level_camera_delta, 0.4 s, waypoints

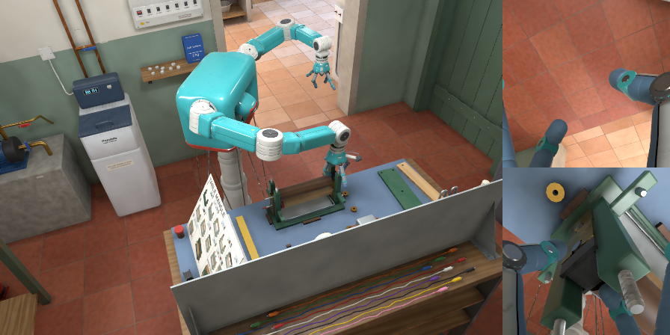R 261 1113 1153, 1 100 0, -95 1 -30, 40, tips 0 -29 123, 89 0 115, 0 24 121, -90 0 114. L 274 1030 1735, 0 100 0, -78 0 -63, 52, tips 0 33 123, 92 0 112, 0 -33 123, -95 0 110. Base. Camera 1292, -6 67 74, 100 8 0

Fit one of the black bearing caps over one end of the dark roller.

R498501499500500500521t500499500i505500496m500520504r495500496 L499500500i503500497m500499500r499500499 B500500500
